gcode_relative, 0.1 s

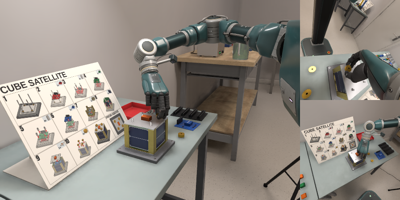R 447 -119 123, 1 1 -100, -58 81 0, 17, tips 16 31 124, 24 63 125, 6 62 124, -10 41 58, -21 40 53. Base. Camera 269 620 420, 26 -91 -31, -96 -27 -1

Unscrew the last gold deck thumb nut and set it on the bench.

G91 G1 X-0.2 Y0.4 Z0.2 A-0.1 B0.0 C9.9 S2.1
